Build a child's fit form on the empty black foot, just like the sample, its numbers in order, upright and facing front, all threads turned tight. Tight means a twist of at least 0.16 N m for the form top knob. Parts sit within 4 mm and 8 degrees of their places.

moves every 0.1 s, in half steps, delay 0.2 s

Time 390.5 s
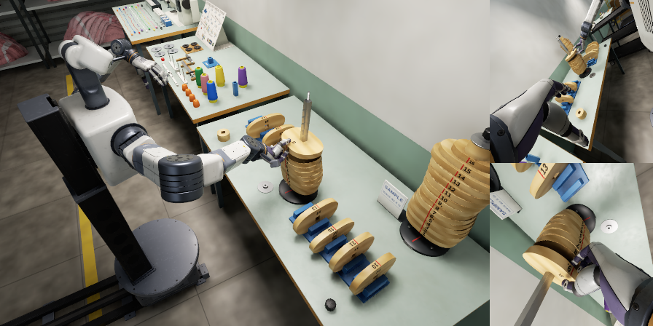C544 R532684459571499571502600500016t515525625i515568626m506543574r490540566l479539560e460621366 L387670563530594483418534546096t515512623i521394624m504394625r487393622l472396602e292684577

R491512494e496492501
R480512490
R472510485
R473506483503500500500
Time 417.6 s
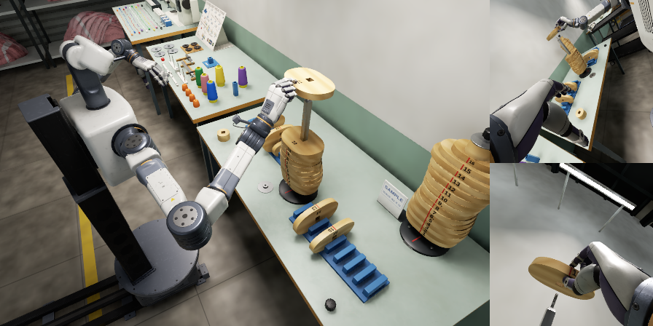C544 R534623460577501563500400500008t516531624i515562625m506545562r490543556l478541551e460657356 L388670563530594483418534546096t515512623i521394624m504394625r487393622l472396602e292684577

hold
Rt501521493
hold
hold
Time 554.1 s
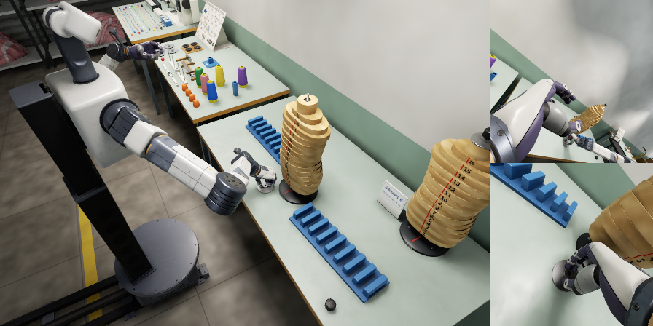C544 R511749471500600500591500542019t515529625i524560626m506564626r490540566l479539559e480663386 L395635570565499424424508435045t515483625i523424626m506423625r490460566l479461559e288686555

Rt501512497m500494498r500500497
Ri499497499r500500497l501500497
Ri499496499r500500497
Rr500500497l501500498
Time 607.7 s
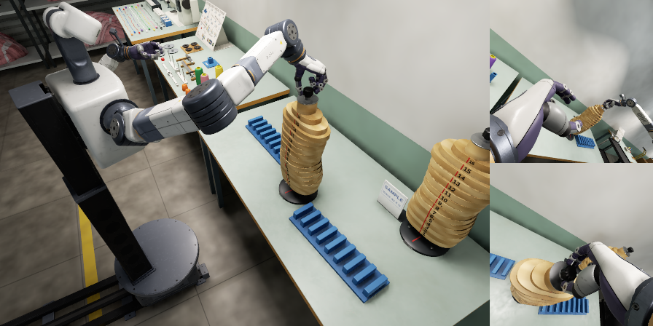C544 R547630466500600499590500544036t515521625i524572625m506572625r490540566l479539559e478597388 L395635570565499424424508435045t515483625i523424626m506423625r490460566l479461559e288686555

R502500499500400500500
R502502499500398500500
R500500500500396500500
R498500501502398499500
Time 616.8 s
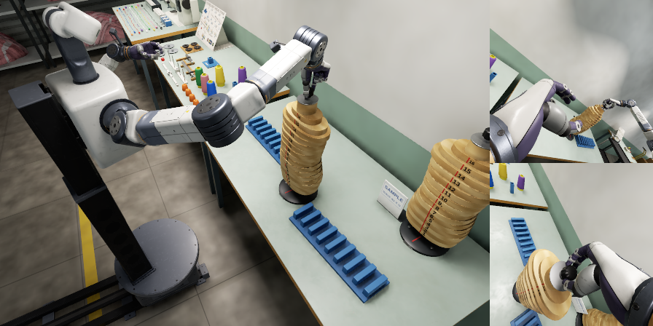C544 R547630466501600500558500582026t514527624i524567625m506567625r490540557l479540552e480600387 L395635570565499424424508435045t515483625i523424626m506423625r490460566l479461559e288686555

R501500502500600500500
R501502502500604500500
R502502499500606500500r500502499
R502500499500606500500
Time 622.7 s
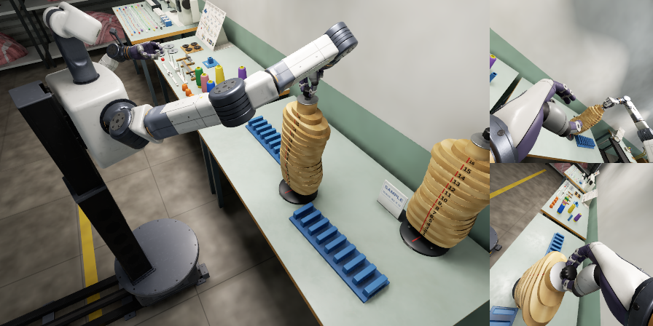C544 R547630466500600500472500596026t515526624i524567625m506568625r490540561l479540556e488603405 L395635570565499424424508435045t515483625i523424626m506423625r490460566l479461559e288686555

R500500500500598500500m500489496r500501497l500501498
R501500502500600500500
R501500502502598499500
R501500502502596499500r499501499l500501498
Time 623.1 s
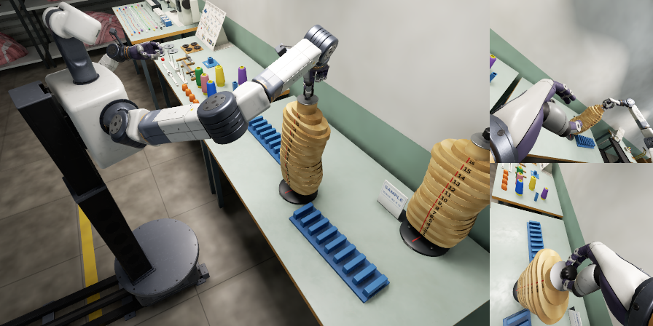C544 R547630466500600499537501593026t515527624i524567625m506568625r490540558l479540553e482602389 L395635569565499424424508435045t515483625i523424626m506423625r490460566l479461559e288686555

R501500502500598500500
R501500502500600500500
R501500502500604500500r500502499
R502500499500606500500
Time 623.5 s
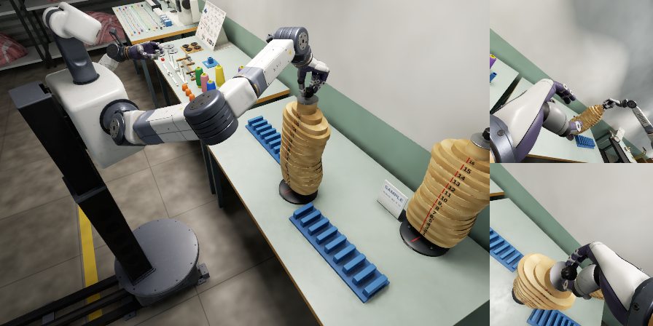C544 R547630466500600500589500545026t515526624i524567625m506568625r490541557l478541551e477594389 L395635569565499424424508435045t515483625i523424626m506423625r490460566l479461559e288686555

R502500499500608500500
R502500499500606500500e505458600
R503500500500604500500e521492598
R502502499500600500500
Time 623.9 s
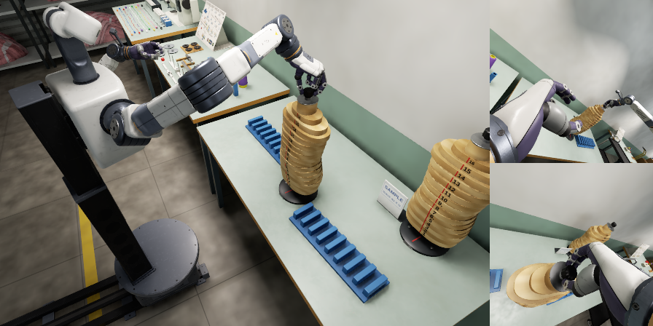C544 R547630466500600500595500470026t515526624i524567625m506568625r490543556l478542551e477582407 L395635570565499424424508435045t515483625i523424626m506423625r490460566l479461559e288686555

R500502497500592500500
R499500498500562500500
R500500500498526501500
hold
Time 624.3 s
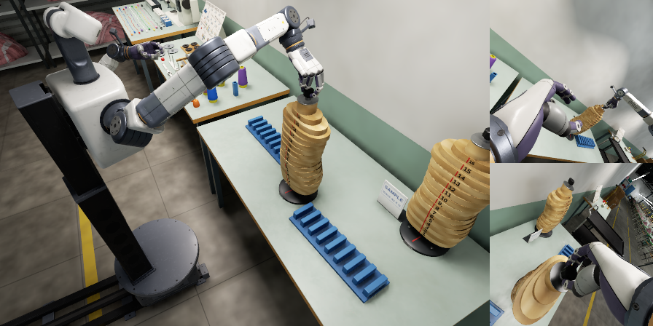C544 R547630466500600500553500415026t515526624i524567625m506568625r490543556l478542551e480583425 L395635570565499424424508435045t515483625i523424626m506423625r490460566l479461559e288686555

hold
hold
Rt502517495i498493498m500492497
Rt501506499i499497499m500497499
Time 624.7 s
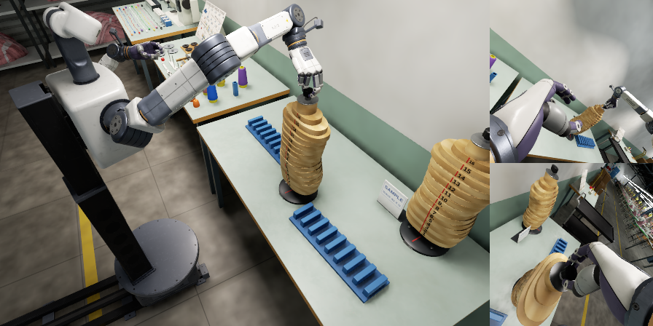C544 R548630466500600499548499412027t515526624i524567625m507568625r490543556l478542551e480583426 L395635570565499424424508435045t515483625i523424626m506423625r490460566l479461559e288686555

Rt500499500i500501500m500501500
Rt500497500i501503500m500503500
Rt500497500i501504500m500504500
Ri500503500
Rm500501500
Rt500499500r500498503l501498502
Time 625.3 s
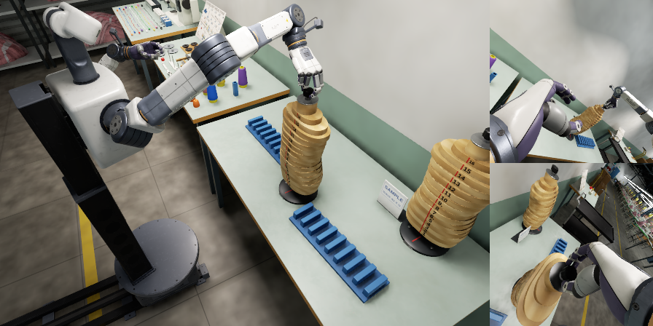C544 R548630466500600499548499412035t514522625i525571625m507572625r490543556l478542551e480583426 L395635570565499424424508435045t515483625i523424626m506423625r490460566l479461559e288686555

R500500500502494499500r500498506l501498505
R500500500502468499500t501499500i499501500r500500505l500499504
R500500500500438500500r500500503l500499502e497502431
R499500498500414500500r500500502l500500502
R499500498501400502500r500500502
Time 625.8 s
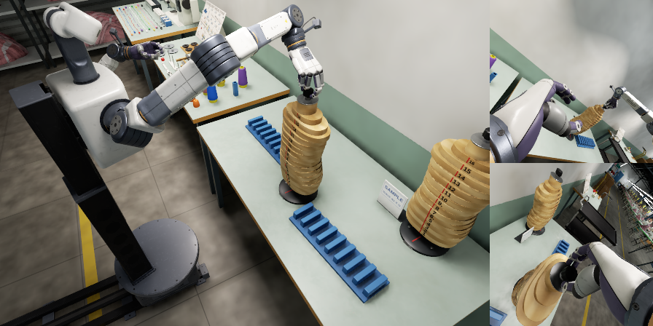C544 R548631466500600499562499421036t515521625i524572625m507572625r490541561l478540555e480583418 L395635570565499424424508435045t515483625i523424626m506423625r490460566l479461559e288686555

R500500500501396502500r500500502
R500500500502396499500r500500502l500500502
R500500500502396499500
R500500500500396500500r500500502
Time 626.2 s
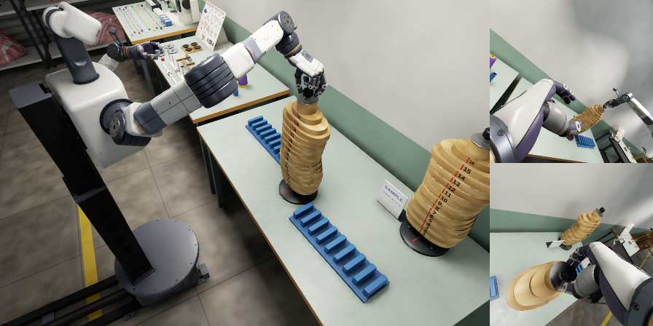C544 R547631466500600499599500483036t515521625i523572625m507572625r490541564l478540557e479589397 L395635569565499424424508435045t515483625i523424626m506423625r490460566l479461559e288686555

R500500500500396500500r500499501l501500501
R500500500503398500500r500499501
R502500499503400500500
R502500499500400500500
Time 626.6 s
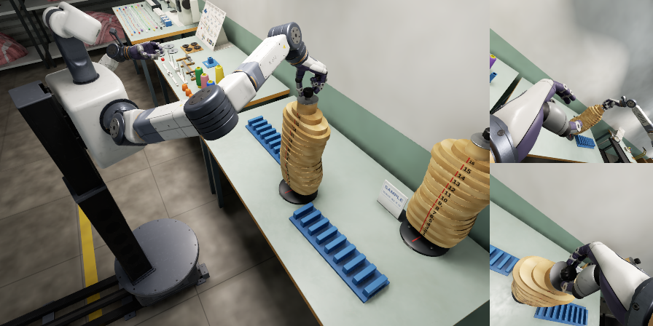C544 R547630466500600499582500557036t515521625i523572625m507572625r490541566l479539559e479600387 L395635569565499424424508435045t515483625i523424626m506423625r490460566l479461559e288686555

R500500500500398500500
R498500501500396500500
R500500500502400499500
R501500502502408499500
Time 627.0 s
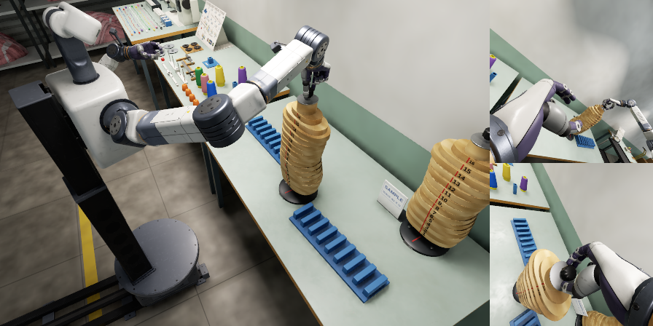C544 R547630466500600500521500598036t515521625i523572625m507572625r490540566l479539559e485603395 L395635569565499424424508435045t515483625i523424626m506423625r490460566l479461559e288686555

R500502503500440500500
hold
R499500498500496500500
hold
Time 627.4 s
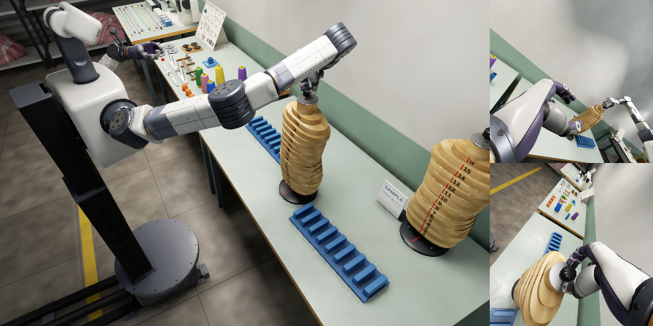C544 R547631466500600501468499595036t515521625i523572625m507572625r490540566l479539559e489603409 L395635570565499424424508435045t515483625i523424626m506423625r490460566l479461559e288686555

hold
Rt500504500i500497500m500496500
Rt500506500i500491500m500495500
Ri500496500m500495500
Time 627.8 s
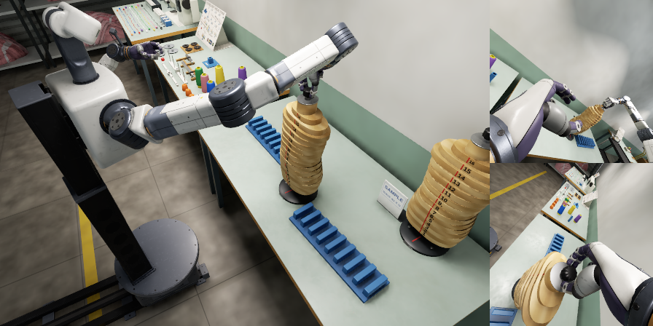C544 R547630466500600501467499595036t515521625i523572625m507572625r490540566l479539559e489603409 L395635569565499424424508435045t515483625i523424626m506423625r490460566l479461559e288686555

Rt500499500i500496500m500495500
Rt500504499i500498499m500499499
R500500500t501512497i499494499m500496498r500500498l500500499
Rt501519495i499493498m499494497r500500497l500500497
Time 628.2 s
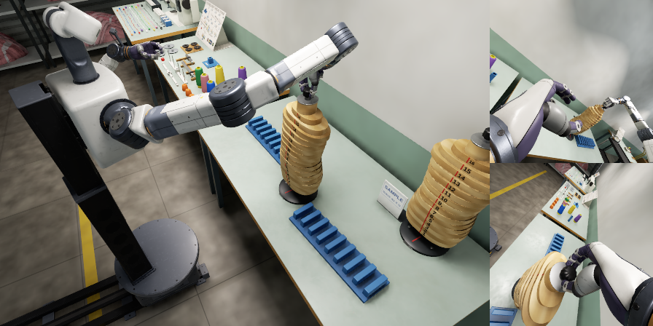C544 R547630466500600501467499595029t515523625i524567625m507567626r490540566l479539559e489603409 L395635569565499424424508435045t515483625i523424626m506423625r490460566l479461559e288686555

Rt501517496r500500497
R499498498500502500500i499492498r500500497l501501497
R500498500500524500500r500500497
R500500500498554501500t502515496r500500497l501501498e482504434
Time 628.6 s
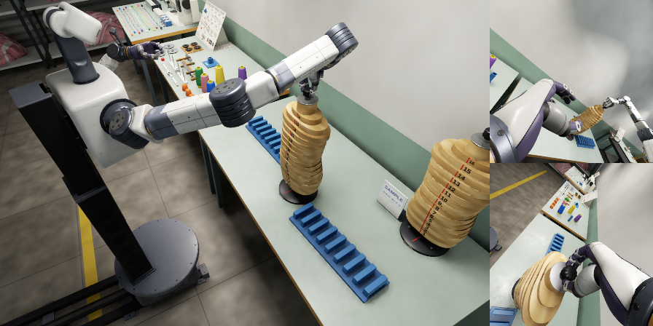C544 R547631466500600501468499595026t515526624i524567625m506567625r490540563l479540556e489603409 L395635570565499424424508435045t515483625i523424626m506423625r490460566l479461559e288686555

R499500498500576500500r500500497l500500498
R499500498500590500500t503516496i499492498m500493498l500500498
R500500500500596500500t503518495i499491497m500492497r500501497l500500498
R501500502500598500500t503520494i498489497m500491497l500501498
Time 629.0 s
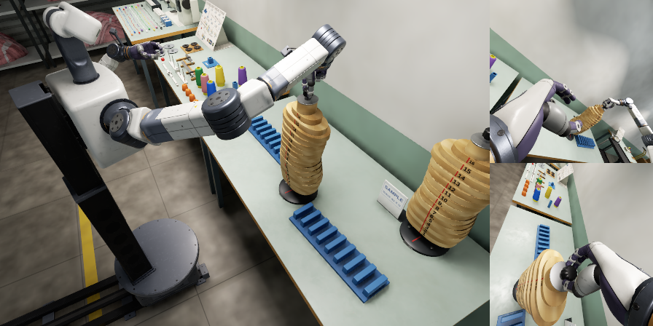C544 R547631466500600500519500598026t514526624i524567625m506567625r490540559l479540553e484603393 L395635569565499424424508435045t515483625i523424626m506423625r490460566l479461559e288686555

R501500502500592500500t503521494e481488474
R501500502500584500500r499501499
R501500502500574500500l500501499
R500500500500566500500
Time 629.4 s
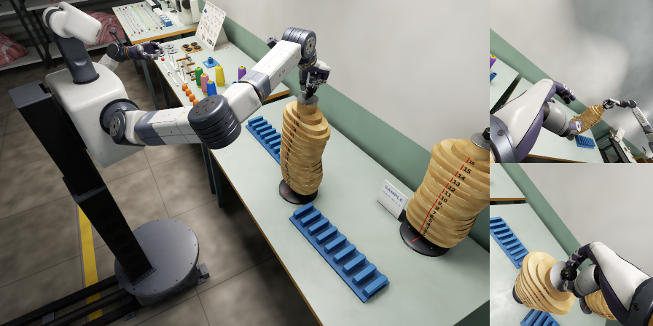C544 R547631466500600500576500565026t514526624i524566625m506567625r490541557l478541551e480600387 L395635570565499424424508435045t515483625i523424626m506423625r490460566l479461559e288686555

R500500500500564500500r500502499
R500500500500564500500
R501500502500562500500
R501500502500562500500
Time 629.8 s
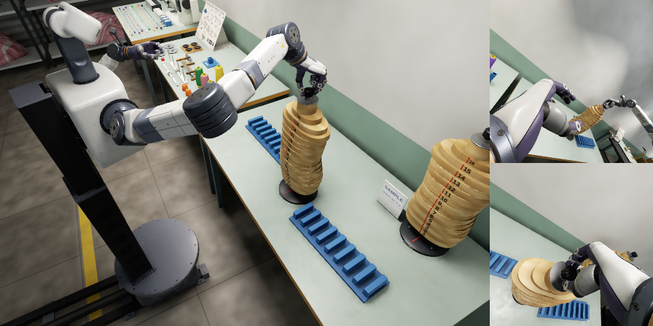C544 R547631466500600500598500522026t514526624i524566625m506567625r490543556l478542551e478593391 L395635570565499424424508435045t515483625i523424626m506423625r490460566l479461559e288686555

R502500499498562501500
R502500499498562501500t507521494m500490496
R502500499500554500500
R500500497500542500500t511521494
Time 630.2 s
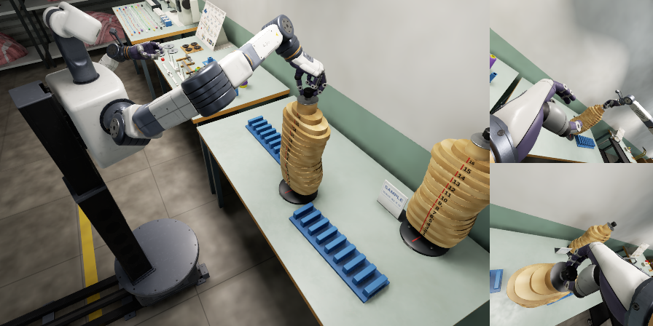C544 R547631466500600500597500477025t510526624i524565625m506567625r490543556l478542551e478585401 L395635570565499424424508435045t515483625i523424626m506423625r490460566l479461559e288686555

R500500497500526500500
hold
R500500500t513522494
hold
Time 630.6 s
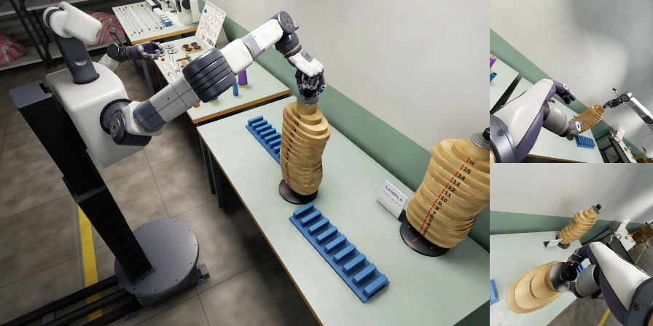C544 R548631466501600500591499458025t509526624i524565625m507567625r490543556l478542551e478583407 L395635570565499424424508435045t515483625i523424626m506423625r490460566l479461559e288686555

Rt514522494
hold
Rt512519495i498491497m499491497
Rt505508499i499496499m500496499
Rt499499500i500501500m500501500
Rt499497500i500502500m500503500
Rt500496500i500504500m500505500
hold
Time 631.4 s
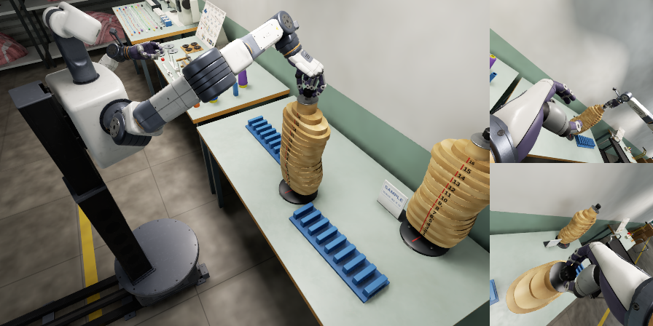C544 R548631466501600500591499458029t509524624i524568625m506568625r490543556l478542551e478583407 L395635569565499424424508435045t515483625i523424626m506423625r490460566l479461559e288686555

Rt501498500i500503500m500502500r500499501l500499501
Rt503499500r500499502l501497503
Rt504500500r500498506l500499504
Rr500499504l501498504
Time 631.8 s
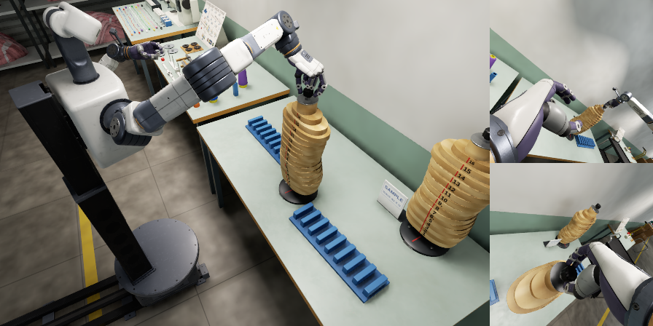C544 R548631466501600500591499458036t511521624i524571625m507572625r490542557l478541552e478583407 L395635570565499424424508435045t515483625i523424626m506423625r490460566l479461559e288686555

R500500500500498500500t502500500r500499506l501499505
R500500500500470500500r500499505
R500500500500436500500t501500500i499501500r500499503l500500503e502534437
R499500498501410502500r500500502
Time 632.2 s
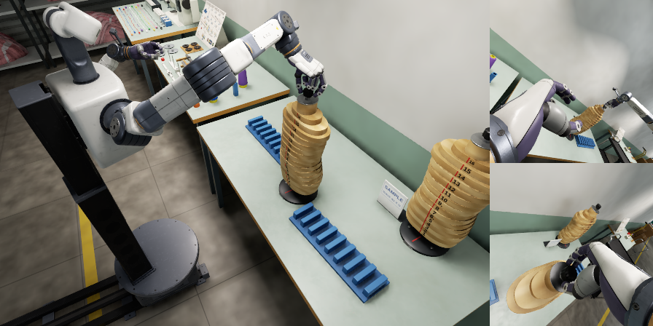C544 R548631466500600500594499466036t514521624i524572625m507572625r490540564l479539558e478584404 L395635570565499424424508435045t515483625i523424626m506423625r490460566l479461559e288686555

R499498496501396502500l500500501
R499498498500396500500
R501498502502400499500
R501500502502432499500
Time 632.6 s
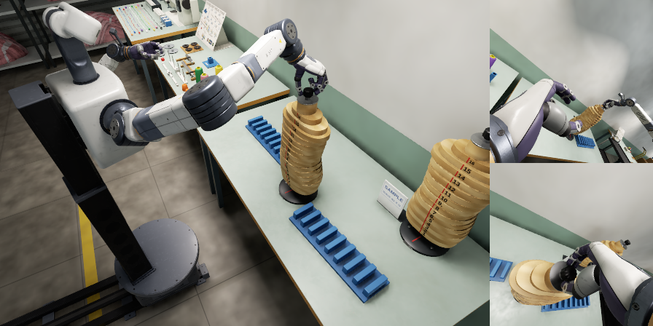C544 R547630466500600499593501536036t515521624i523572625m507572625r490540566l479539559e478595389 L395635569565499424424508435045t515483625i523424626m506423625r490460566l479461559e288686555

R500500500502472499500
hold
hold
R500500500500500500500
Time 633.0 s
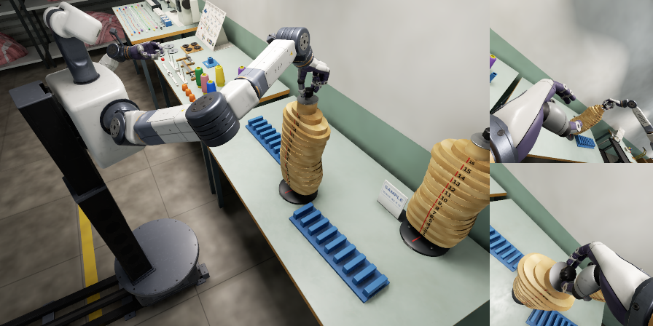C544 R547630466501600500578499563036t515521624i523572625m507572625r490540566l479539559e479599387 L395635570565499424424508435045t515483625i523424626m506423625r490460566l479461559e288686555

hold
Rt500508500i500492500m500496500
Rt500510500i500490500
Rt500504500i500495500m500496500
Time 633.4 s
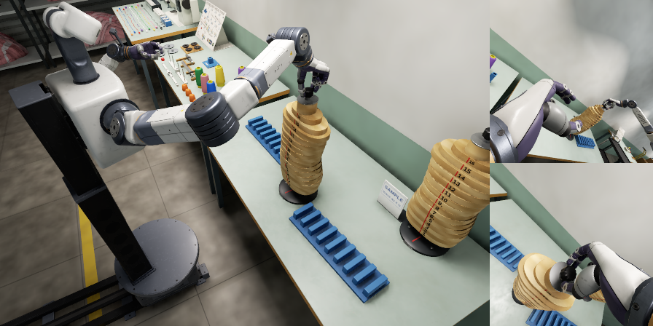C544 R547630466501600500578499563033t515523624i523571625m506571625r490540566l479539559e479600387 L395635570565499424424508435045t515483625i523424626m506423625r490460566l479461559e288686555

Rm499500500
Rt501510497i499494498m500496499r500500499l500500499
Rt502519495i499491498m500493498r500500497l501500497
Rt503523493i499488496m500491496
Rr500500497l501501497
